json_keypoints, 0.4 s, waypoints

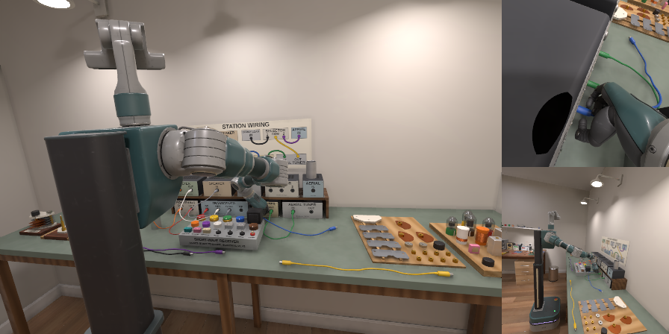R 675 -170 29, 37 23 -90, -4 -96 -26, 14, tips 18 26 107, 17 68 107, 6 43 73, -10 40 65, -21 40 57. Base. Camera -464 -385 529, 96 20 -21, 19 -98 -6
{"arm": {"points": [630.3, -197.5, 136.4, 675.8, -153.3, 33.1, 674.5, -186.3, 24.1], "thumb": [17.7, 25.9, 106.7], "index": [17.2, 67.6, 107.2], "middle": [6.4, 42.8, 73.4], "ring": [-9.6, 39.9, 65.3], "little": [-21.4, 40.2, 57.4]}, "base": [0.0, 0.0, 0.000]}

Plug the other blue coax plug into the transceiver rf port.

{"arm": {"points": [630.7, -198.2, 136.3, 675.6, -154.2, 32.8, 674.5, -186.0, 24.0], "thumb": [17.5, 26.7, 106.2], "index": [17.2, 66.6, 107.3], "middle": [6.4, 43.3, 74.3], "ring": [-9.7, 40.2, 65.5], "little": [-21.4, 39.1, 58.9]}, "base": [-0.4, -0.1, -0.001]}
